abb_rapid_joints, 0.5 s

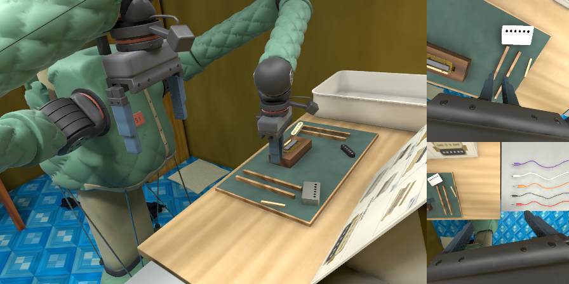R joints 131 70 -97 118 -63 110 -128, 560 -400 329, 0 0 -100, 0 -100 0, 110. L joints 117 22 -108 113 110 -75 81, 630 -65 99, -1 1 -100, -5 -100 -1, 18. Torso joints 466. Camera 866 -746 515, -47 76 -45, 88 46 -13
T_ROB_R: MoveAbsJ [130.5,70.3,-97.3,118.0,-63.0,110.3,-128.3], vmax, fine, tool0;
T_ROB_R: g_MoveTo 110.0;
T_ROB_L: MoveAbsJ [116.5,22.2,-108.2,112.7,110.2,-74.6,81.1], vmax, fine, tool0;
T_ROB_L: g_MoveTo 18.5;
Set_torso [466.3];

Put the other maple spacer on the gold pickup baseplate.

T_ROB_R: MoveAbsJ [130.5,70.2,-97.3,118.1,-62.9,110.2,-128.1], vmax, fine, tool0;
T_ROB_L: MoveAbsJ [113.7,13.0,-108.5,105.3,109.8,-72.2,87.8], vmax, fine, tool0;
Set_torso [467.4];
